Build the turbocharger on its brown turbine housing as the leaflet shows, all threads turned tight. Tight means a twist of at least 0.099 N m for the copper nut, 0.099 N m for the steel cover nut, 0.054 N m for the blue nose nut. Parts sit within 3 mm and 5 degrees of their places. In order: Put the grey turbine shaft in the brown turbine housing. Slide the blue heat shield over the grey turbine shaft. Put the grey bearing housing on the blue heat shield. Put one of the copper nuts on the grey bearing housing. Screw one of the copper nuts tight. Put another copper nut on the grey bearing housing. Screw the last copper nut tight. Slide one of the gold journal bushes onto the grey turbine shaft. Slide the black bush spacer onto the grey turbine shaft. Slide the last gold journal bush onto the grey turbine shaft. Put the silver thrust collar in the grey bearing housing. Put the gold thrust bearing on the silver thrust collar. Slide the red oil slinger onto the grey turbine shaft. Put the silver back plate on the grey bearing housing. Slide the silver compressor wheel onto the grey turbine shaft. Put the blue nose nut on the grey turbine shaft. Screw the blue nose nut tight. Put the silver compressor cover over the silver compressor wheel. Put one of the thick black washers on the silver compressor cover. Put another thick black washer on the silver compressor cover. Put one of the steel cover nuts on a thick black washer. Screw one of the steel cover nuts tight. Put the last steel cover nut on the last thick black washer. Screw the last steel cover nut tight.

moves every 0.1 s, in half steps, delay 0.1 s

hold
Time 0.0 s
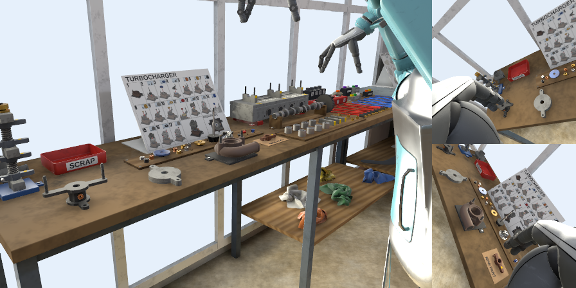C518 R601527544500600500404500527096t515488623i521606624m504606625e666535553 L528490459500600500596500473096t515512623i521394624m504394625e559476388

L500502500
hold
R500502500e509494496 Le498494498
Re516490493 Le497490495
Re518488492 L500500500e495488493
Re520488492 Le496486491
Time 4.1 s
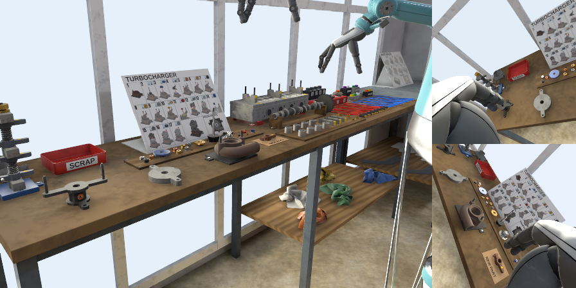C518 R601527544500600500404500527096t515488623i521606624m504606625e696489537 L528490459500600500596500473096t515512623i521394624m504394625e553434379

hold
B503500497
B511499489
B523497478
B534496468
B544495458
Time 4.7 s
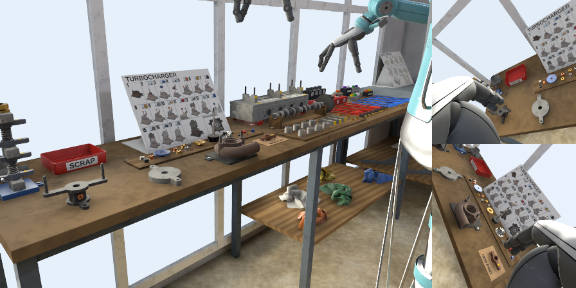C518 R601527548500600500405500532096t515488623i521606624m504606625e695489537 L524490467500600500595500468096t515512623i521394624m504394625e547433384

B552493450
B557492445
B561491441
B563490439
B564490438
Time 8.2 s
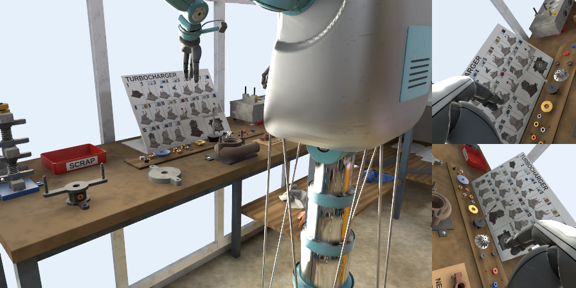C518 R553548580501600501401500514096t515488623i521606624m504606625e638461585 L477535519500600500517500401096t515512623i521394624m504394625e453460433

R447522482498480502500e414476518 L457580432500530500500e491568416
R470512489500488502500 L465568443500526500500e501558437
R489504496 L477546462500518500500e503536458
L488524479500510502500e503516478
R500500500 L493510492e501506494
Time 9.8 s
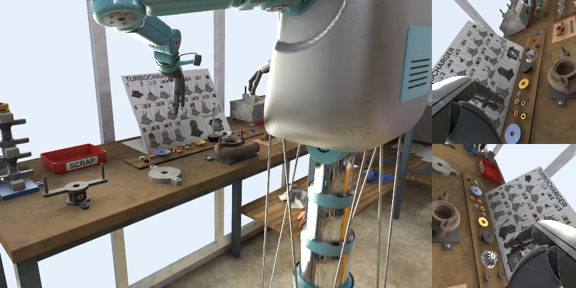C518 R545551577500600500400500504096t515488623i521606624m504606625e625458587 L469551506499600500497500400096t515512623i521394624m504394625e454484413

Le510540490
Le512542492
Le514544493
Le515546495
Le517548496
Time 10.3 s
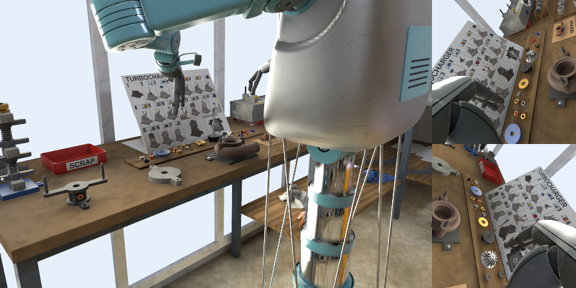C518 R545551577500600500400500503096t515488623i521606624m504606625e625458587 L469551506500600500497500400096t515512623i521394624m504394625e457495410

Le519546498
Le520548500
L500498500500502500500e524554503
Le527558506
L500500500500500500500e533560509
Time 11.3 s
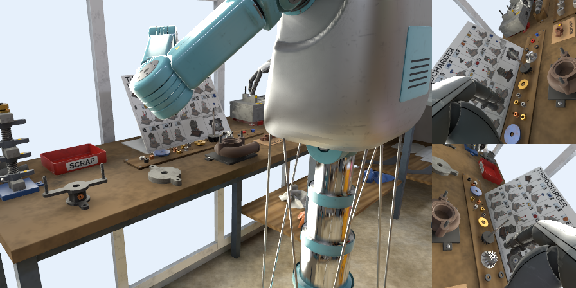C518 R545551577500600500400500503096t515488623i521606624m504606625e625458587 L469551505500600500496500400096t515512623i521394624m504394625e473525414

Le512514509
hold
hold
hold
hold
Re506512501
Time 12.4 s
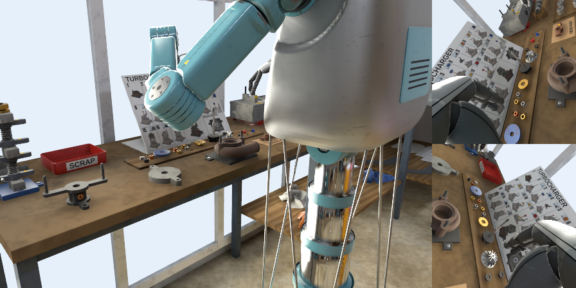C518 R545551577500600500400500503096t515488623i521606624m504606625e629462587 L469551506500600500497500400096t515512623i521394624m504394625e477531417

hold
hold
R502500502
R506498510502502498500
R515494526506506499500
R529490545511510498500
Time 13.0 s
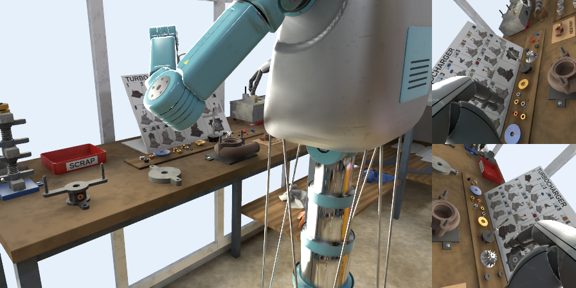C518 R546551578500600501400500504096t515488623i521606624m504606625e629462587 L469551505500600500497500400096t515512623i521394624m504394625e477531417

R542484562515514497500e550500486
R556482573515518495500e561504481
R569482580518522494500
R579484578518526492500
R585486570514526493500
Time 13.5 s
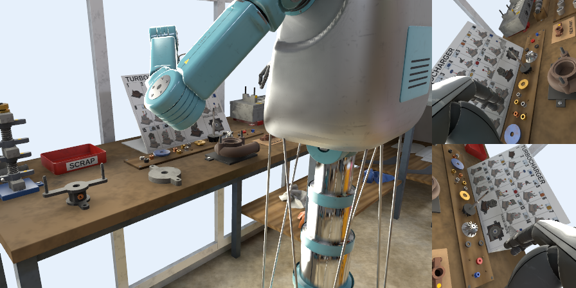C518 R559547595504599513402502519096t515488623i521606624m504606625e643463583 L469551505500600500497500400096t515512623i521394624m504394625e477530417

R588492558510526494500
R581502542506524493500
R569514523501522494500
R549526502497516497500e542586456
R524532485492510500500e525606458
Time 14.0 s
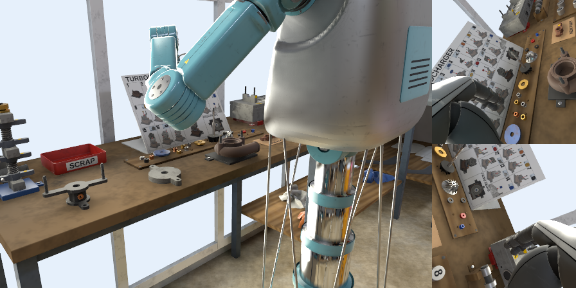C518 R580546609513597518409505540096t515488623i521606624m504606625e663477572 L469551505500600500497500400096t515512623i521394624m504394625e477530417

R493534468487502501500e500610469
R468536456485494503500e479612475
R443528449484488507500e461608481
R426518443486482507500e446602486
R417508439488476508500e432590492
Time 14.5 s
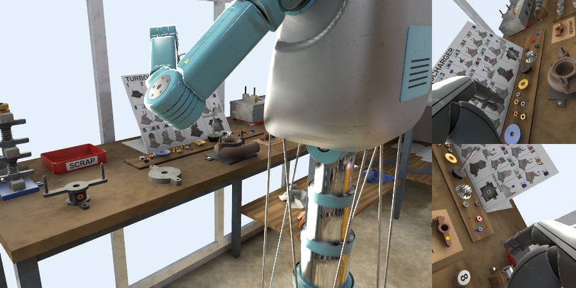C518 R575556598510599505408507538096t515488623i521606624m504606625e659512563 L469551505500600500497500400096t515512623i521394624m504394625e477530417

R411498440490472508500e427576497
R414488443492472509500e424560502
R421482448496474509500e430548501
R434480453498476508500e438536501
R447482462499480506500e449524501
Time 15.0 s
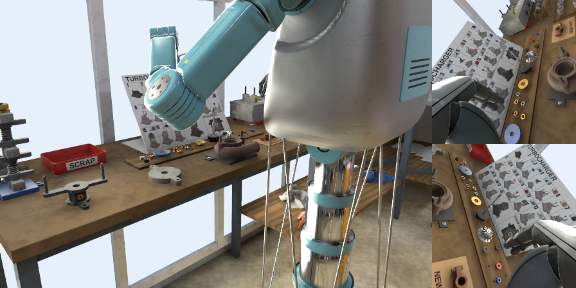C518 R554554584503600500401503516096t515488623i521606624m504606625e643526563 L469551505500600500497500400096t515512623i521394624m504394625e477530417

R463486474499484504500e461514502
R479492485e477508501
R491496494500496502500
hold
hold
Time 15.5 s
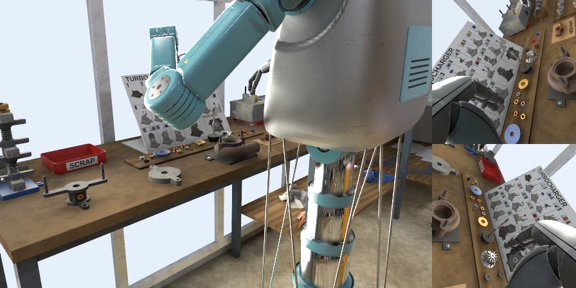C518 R545551577500600500400500503096t515488623i521606624m504606625e634529563 L469551505500600500497500400096t515512623i521394624m504394625e477530417

hold
hold
Ri499500500m500495500
Ri497500500m500471496
Ri495500500m501446477
Ri495500500m502447460
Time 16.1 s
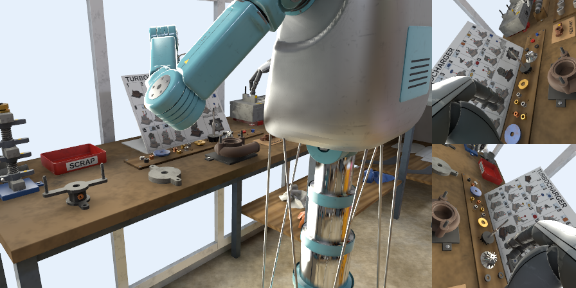C518 R545551577500600500400500503094t515488623i519606624m504588624e634529563 L469551505500600500497500400096t515512623i521394624m504394625e477530417

Rm502468455
Rm501489471
Rm500499489
Rm500500496
hold
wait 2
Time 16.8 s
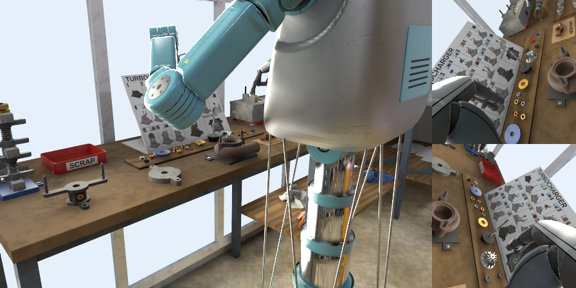C518 R545551577500600500400500503072t515488623i515605624m506544574e634529563 L469551505500600500497500400096t515512623i521394624m504394625e477530417

hold
R488502499500502500500t500502501i500494502
R470506498t500507502i500487502
R441512498500502500500t500512501i500484501
R415518498500504500500t500512501i500488500
R394520498500506500500t500510500i500491500
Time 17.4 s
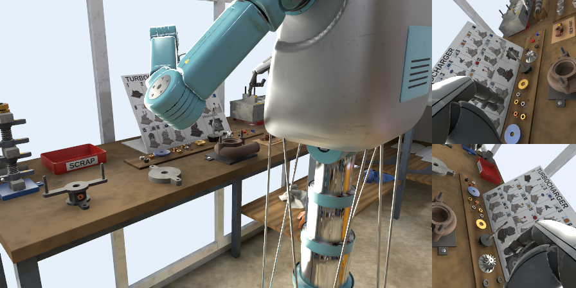C518 R539552577500600500400500504060t515493624i515593626m506544574e627531563 L469551505500600500497500400096t515512623i521394624m504394625e477530417

R382522497502506500500i500489500
R376524496502506500500i500489500
R377526494502506500500t500502498i500489500
R391528495502506500500t500507499i500488500
R411534497502506502500t500510500i500489500
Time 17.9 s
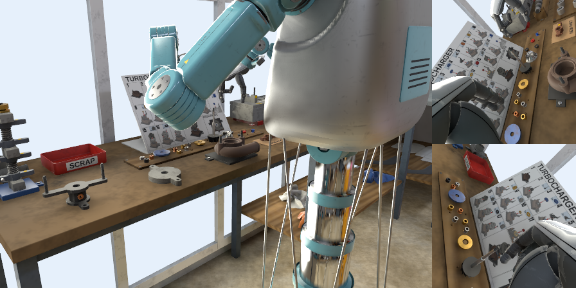C518 R508559576501600500400501510041t515504625i515577626m506544574e598532561 L469551505500600500497500400096t515512623i521394624m504394625e477530417

R443548498500504502500t500511500i500494500
R474560498t500511500i500496500e489500496
R494554501t500511500e506502501
R502538502t500511500
R500520500t500503499i500495498
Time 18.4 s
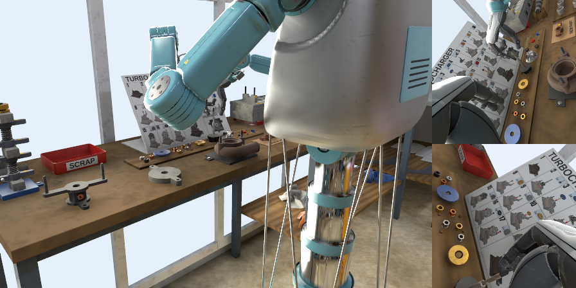C518 R494571575501600500401501512020t515520625i515566626m506544574e588531559 L469551505500600500497500400096t515512623i521394624m504394625e477530417

Rt501514497i502484495m500500498
R500500500t500503500i500501500m500499500
Rt501508499i501495499m500500499
Rt499497501i498509502m500500501
Ri499506501
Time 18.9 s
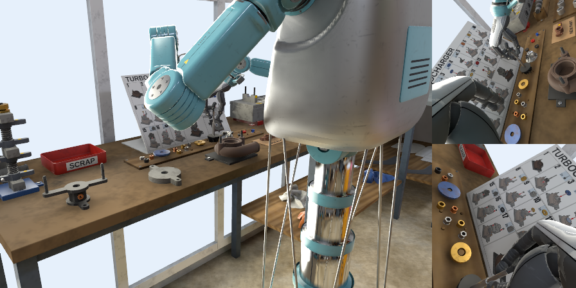C518 R494574575500600500401500512006t516530624i516560624m506543573e588531558 L469551505500600500497500400096t515512623i521394624m504394625e477530417

R500502500
R500508500
R500516498
R500524498
R500528500
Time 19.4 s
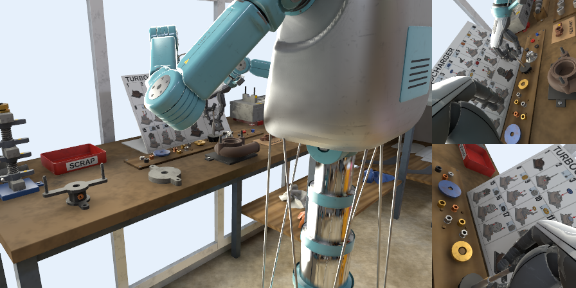C518 R494575575500600500401500512011t515528624i515565625m506544574e588532558 L469551505500600500497500400096t515512623i521394624m504394625e477530417

R502526500
R502520498t500503500i500498500
R500512500t500505500i500496500
hold
R500500500t500504500i500496500
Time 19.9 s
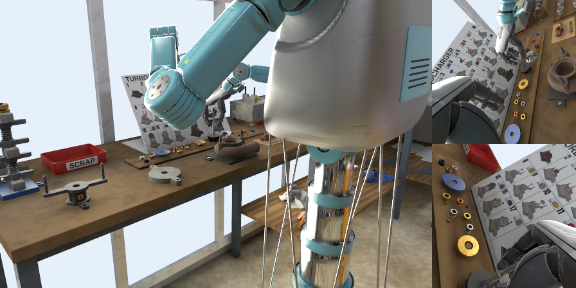C518 R495581575500600500401500512009t515530624i515564625m506544574e588533556 L469551505500600500497500400096t515512623i521394624m504394625e477530417

Rt500503500i500496500
Rt500503500i500496500
Rt500503500i501496500
Rt500504500i501495500
Rt500500501i500499500
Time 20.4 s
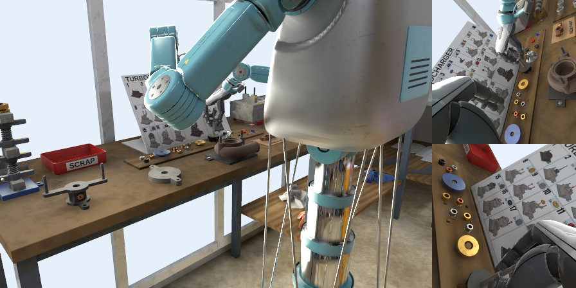C518 R495581575500600500401500512001t515535624i516558625m506544574e588533556 L469551505500600500497500400096t515512623i521394624m504394625e477530417

Rt500504498i500495498
Rt501509496i501491496m500500497
Rt501513495i502488495
R500498500m500500497
R500486500m500500497
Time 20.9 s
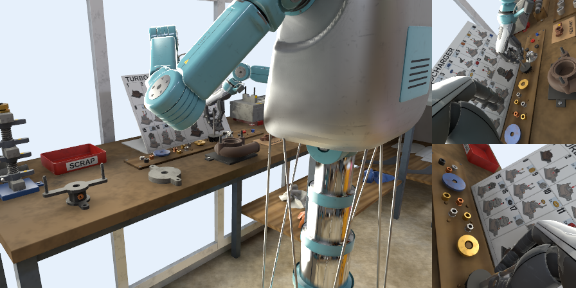C518 R495581575500600500401500512000t515536624i516556625m506544572e588533556 L469551505500600500497500400096t515512623i521394624m504394625e477530417

R500470498m500500497
R503452488m500500497
R509440475
R518424455t502512496m500500497
R527420432
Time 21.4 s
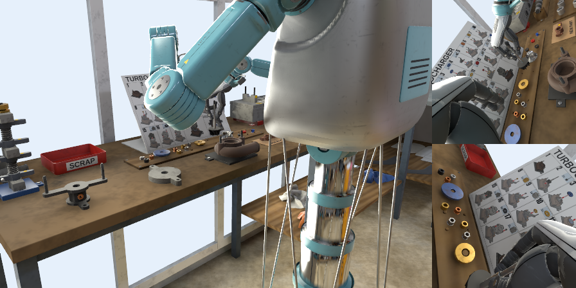C518 R496572572500600500401500512000t515536624i516556625m506544568e590533557 L469551505500600500497500400096t515512623i521394624m504394625e477530417

R536442410500500500500
R543472395m500500497
R544496391
R540510400
R528518426
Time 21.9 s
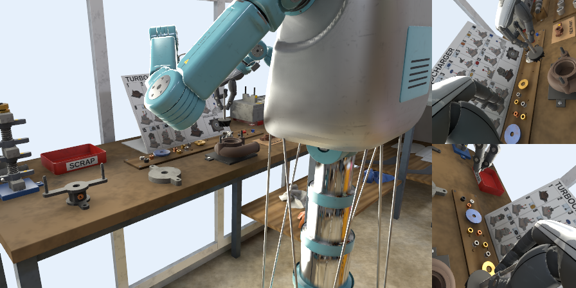C518 R505560549500600501401500512000t515536624i516556625m506544564e596538552 L469551505500600500497500400096t515512623i521394624m504394625e477530417

R518522453
R509524475
R504522493
R500512500
R500504500
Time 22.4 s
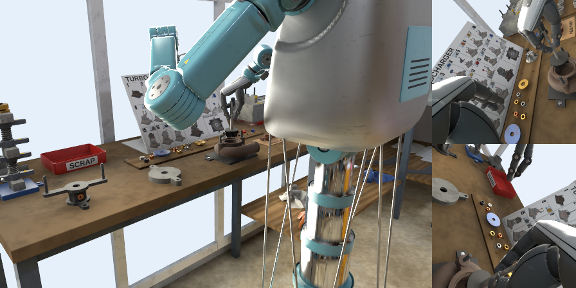C518 R510566537500600500401500512000t516536624i516556625m506544564e601543546 L469551505500600500497500400096t515512623i521394624m504394625e477530417

hold
hold
R502504500497500503500
R502508500494500507500
R502512500
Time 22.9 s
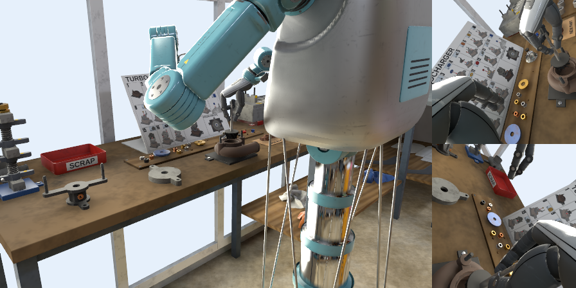C518 R510567537498600498401498512000t516536624i516556625m506544564e603543546 L469551505500600500497500400096t515512623i521394624m504394625e477530417

R502514500
R500518500
R500518500
R500522500
R500524500
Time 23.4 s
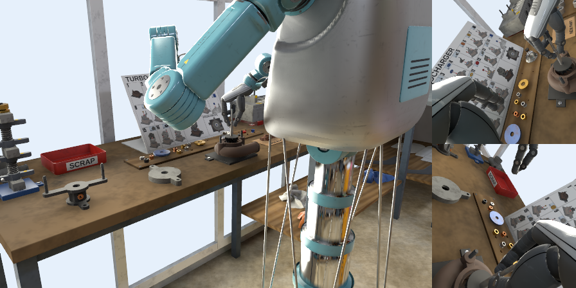C518 R510572537497600498401497512000t516536624i516556625m506544564e605544545 L469551505500600500497500400096t515512623i521394624m504394625e477530417

R500524500
R500520500
R500512500
hold
hold
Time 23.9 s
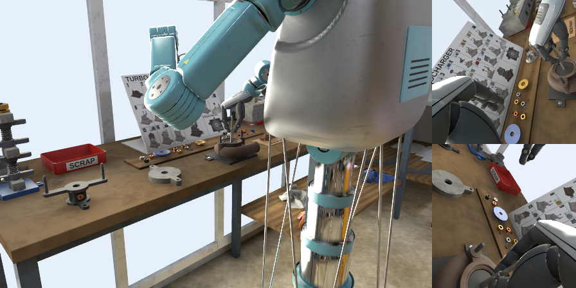C518 R510577537497600498401497512000t516536624i516556625m506544564e606544544 L469551505500600500497500400096t515512623i522395624m505394625e477530417

hold
hold
Li501500500m501500500
Li502500500
Li502500500m502500500
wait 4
Rt501509497i501493497m500501499 Lt500498501i501506501m500503500
Rt500503499i500497499m500500499 Lt500492501i501511501m500508500
Rt500499500i500501500m500499500 Lt500488501i500513501m500512500
R500500500t500498500i500501500m500499501 Lt500488501i500505500m500512500
Rt500498500i500502500 Li500503500m500505500
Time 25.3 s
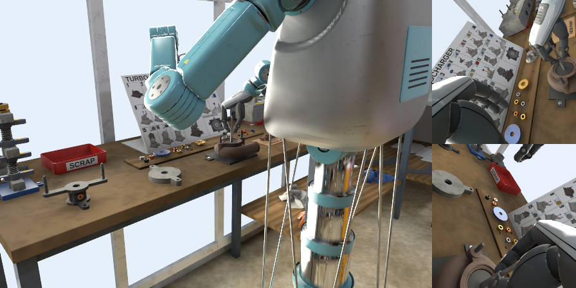C518 R510577537497600498401497512000t515535624i516557625m507544563e606544544 L469551505500600500497500400084t515504624i524407626m506404625e477530417

Rt500498500i500502500 Lt500499500
Rt500495500i499505500m500500502 Lt500492501i499509501m500507500
Ri499506500m500500505 Lt500502499i500501500m500502500
Rt500496500
Rm500498506
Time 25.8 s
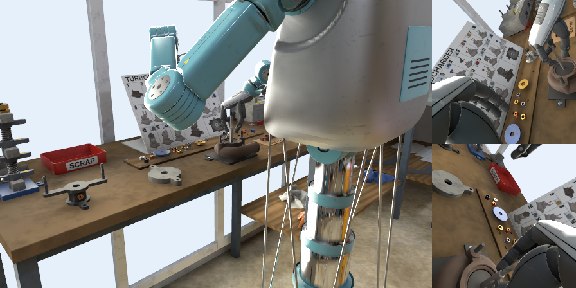C518 R510577537497600498401497512008t515530624i515563625m507544567e606544544 L469551505500600500497500400070t515496626i523411626m506411625e477530417

Rm500499506 Lt500501499
Ri500501500m499499507 Lt500487500i500507500m500507499
R500498500m499501506 L500502502t500499500i500499500m500499500
R500486500m499502505 L496508507t500501500i500498500
R500472500 L488518518500498500500
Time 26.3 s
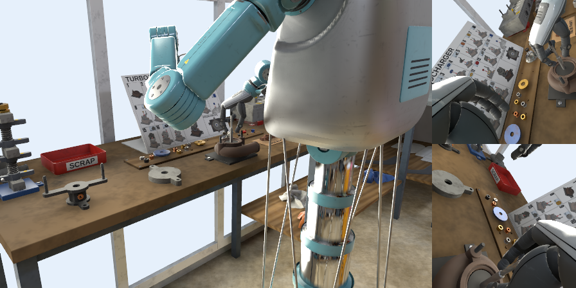C518 R510576537497600498401497512010t515529624i515566625m506542576e606544544 L469551506500600500497500400068t515494625i524411626m506411625e477530417

R500460500 L476538536500496500500
R500450500m500501501 L466556552500494500500
R500444500 L457570564500494500500
R500444500m501500499 L452578571500494500500
R503446505m500500498 L450582573500494500500
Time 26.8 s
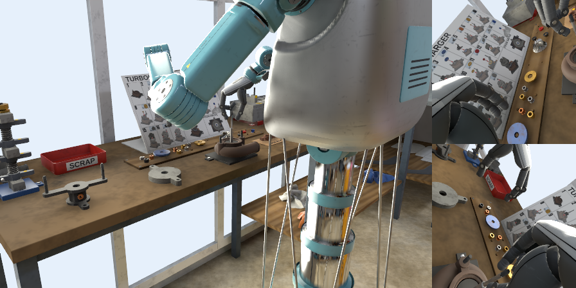C518 R510564537497600498401497512011t515529624i515566625m506544579e603543546 L460565518501600500501500400074t515497625i524409626m506408625e478533426

R511450515500498500500 L452580571502492502500
R533466538500496500500m500499498 L461574557502494502500
R554480563500496498500m500499498 L473566541
R571488579500496498500 L485550521502498502500
R579490589502494498500m500500498 L496536507
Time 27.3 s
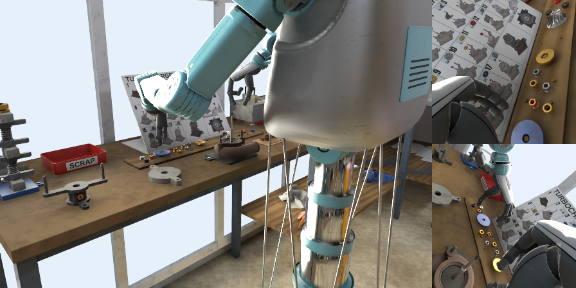C518 R519554547497600498401498510011t515529624i515565625m506544576e606540553 L450584533501600500505500400074t515497625i524409626m506408625e480533445

R580490593502494498500m500500499 L500518500
R580490593501494496500
R574490585501494496500
R562492573502494498500
R544494550
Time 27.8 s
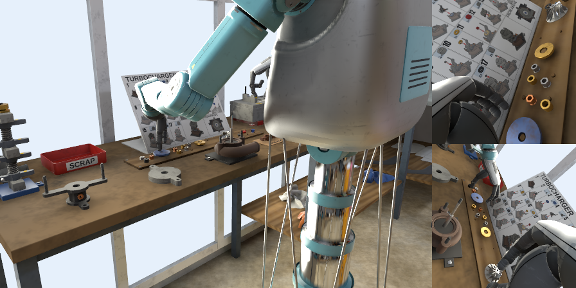C518 R540551571499600499400499504011t515529624i515565625m506544575e629530564 L450588534500600500505500400074t515497625i524409626m506408625e481534446

R528496531500498498500
R513498515
hold
hold
hold
L500510500
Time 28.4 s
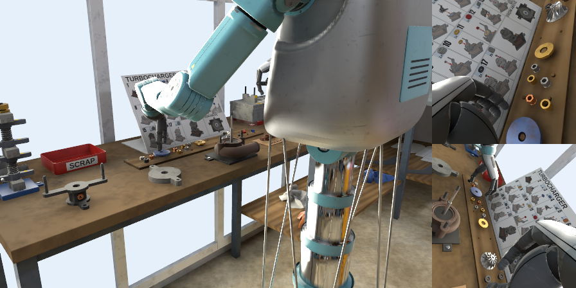C518 R545551577500600500400500503011t515529624i515565625m506544575e636525566 L450588533500600500506500400074t515497625i524409626m506408625e481534446

L500518500
L502524498498500498500
L502528498
L500524500
L500518500t500498500i500502500m500503500
